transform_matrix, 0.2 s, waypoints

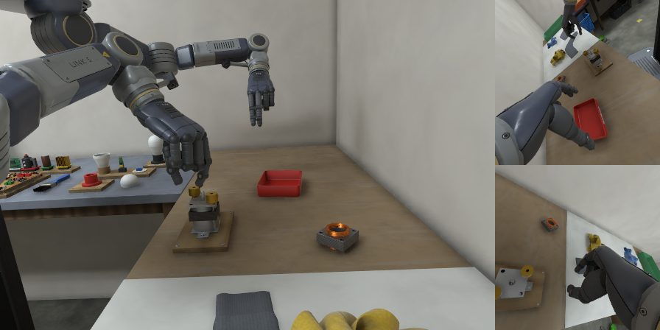R 421 86 162, 0 -1 -100, 99 -15 0, 18, tips 16 23 124, 16 67 125, 6 44 74, -10 40 66, -21 39 59. L 418 526 207, 0 0 -100, -27 96 0, 96, tips 15 12 123, 24 -105 124, 6 -106 125, -10 -40 66, -21 -39 60. Base. Camera 692 -389 326, -31 91 -26, 95 30 -6
right matrix: 0.155 0.988 -0.001 0.421 0.988 -0.155 -0.007 0.086 -0.008 0.000 -1.000 0.162; gripper: 0.018; thumb: 0.016 0.023 0.124; index: 0.016 0.067 0.125; middle: 0.006 0.044 0.074; ring: -0.010 0.040 0.066; little: -0.021 0.039 0.059
left matrix: -0.962 -0.275 0.001 0.418 -0.275 0.962 0.001 0.526 -0.001 0.000 -1.000 0.207; gripper: 0.096; thumb: 0.015 0.012 0.123; index: 0.024 -0.105 0.124; middle: 0.006 -0.106 0.125; ring: -0.010 -0.040 0.066; little: -0.021 -0.039 0.060
base: 0.000 0.000 0.000

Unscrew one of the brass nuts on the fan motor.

right matrix: 0.181 0.984 0.003 0.416 0.984 -0.181 -0.001 0.136 -0.001 0.003 -1.000 0.150; gripper: 0.022; thumb: 0.015 0.021 0.124; index: 0.014 0.073 0.125; little: -0.021 0.039 0.060
left matrix: -0.961 -0.275 0.001 0.419 -0.275 0.961 0.000 0.525 -0.001 0.000 -1.000 0.207; index: 0.023 -0.106 0.124; ring: -0.010 -0.041 0.066; little: -0.021 -0.039 0.061
